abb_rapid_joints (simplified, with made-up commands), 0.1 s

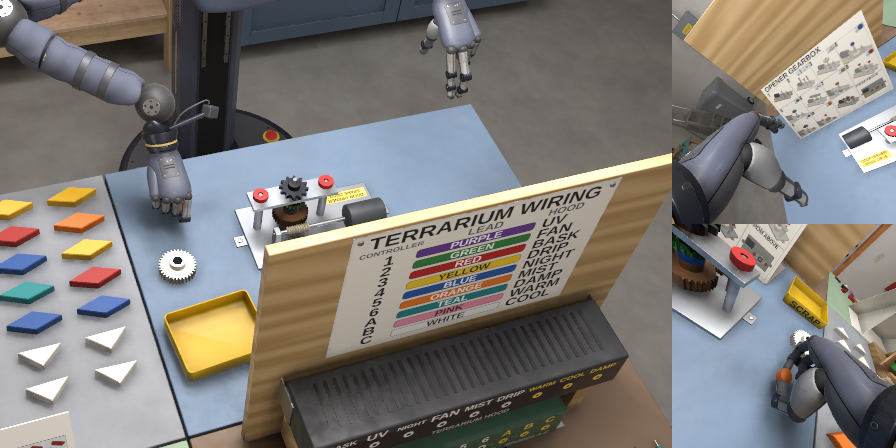R joints 80 70 -97 118 44 -58 68, 513 -307 27, 0 0 -100, 100 -8 0, 8, tips 19 31 106, 18 63 108, 6 45 63, -10 43 56, -22 42 51. L joints 101 37 -68 94 70 -96 52, 590 163 333, 0 0 -100, -100 0 0, 96, tips 15 12 123, 23 -106 124, 6 -106 125, -10 -41 67, -21 -39 60. Torso joints 624. Camera 1674 -745 1571, -52 36 -78, 43 89 13
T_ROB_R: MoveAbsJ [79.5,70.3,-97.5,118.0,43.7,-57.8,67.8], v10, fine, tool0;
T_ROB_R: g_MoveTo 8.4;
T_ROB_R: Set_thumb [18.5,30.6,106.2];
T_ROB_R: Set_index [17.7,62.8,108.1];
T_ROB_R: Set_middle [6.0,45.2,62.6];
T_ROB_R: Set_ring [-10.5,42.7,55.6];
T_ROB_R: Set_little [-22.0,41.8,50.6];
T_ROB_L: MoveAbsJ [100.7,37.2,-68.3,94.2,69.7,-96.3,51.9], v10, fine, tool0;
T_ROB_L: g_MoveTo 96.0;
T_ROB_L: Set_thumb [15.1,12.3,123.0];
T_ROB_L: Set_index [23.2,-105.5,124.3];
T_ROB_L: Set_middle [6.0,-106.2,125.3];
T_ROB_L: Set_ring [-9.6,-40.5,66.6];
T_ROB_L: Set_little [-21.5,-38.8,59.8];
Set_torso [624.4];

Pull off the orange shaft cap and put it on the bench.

T_ROB_R: MoveAbsJ [76.6,70.1,-98.2,116.9,40.2,-55.4,69.6], v200, fine, tool0;
T_ROB_R: g_MoveTo 0.0;
T_ROB_R: Set_thumb [18.4,33.6,104.3];
T_ROB_R: Set_index [18.7,56.6,105.5];
T_ROB_R: Set_middle [6.0,44.5,62.3];
T_ROB_R: Set_ring [-10.7,43.0,55.4];
T_ROB_R: Set_little [-21.4,41.0,51.0];
T_ROB_L: MoveAbsJ [100.8,37.3,-68.3,94.2,69.7,-96.3,51.9], v10, fine, tool0;
T_ROB_L: Set_thumb [15.1,12.0,123.1];
T_ROB_L: Set_index [22.6,-105.7,124.2];
T_ROB_L: Set_middle [5.5,-106.2,125.3];
T_ROB_L: Set_ring [-9.7,-40.7,66.5];
T_ROB_L: Set_little [-21.0,-38.8,59.5];
